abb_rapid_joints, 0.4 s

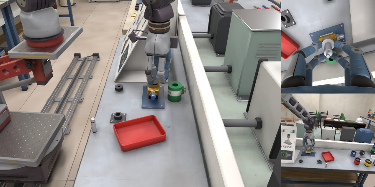R joints 32 41 89 0 49 -112, 823 -332 75, 1 0 -100, 18 98 0, 28, tips 19 -21 147, 18 22 146, -18 12 143, -18 -12 143. Torso joints 370. Base. Camera 866 -1019 463, -12 83 -54, 99 13 -2
MoveAbsJ [32.3,41.4,89.4,0.1,48.9,-112.0], vmax, fine, tool0;
g_MoveTo 27.7;
Set_thumb [18.7,-21.4,146.9];
Set_index [18.4,22.3,146.5];
Set_middle [-18.4,12.1,143.4];
Set_ring [-18.4,-11.7,143.3];
Set_torso [370.1];
Set_base [0.0,0.0,0.0];

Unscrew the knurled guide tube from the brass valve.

MoveAbsJ [32.3,41.5,89.2,-0.1,49.1,-107.0], vmax, fine, tool0;
g_MoveTo 31.1;
Set_thumb [18.8,-22.8,146.5];
Set_index [18.4,23.7,146.4];
Set_middle [-18.4,16.4,144.4];
Set_ring [-18.4,-16.0,144.4];
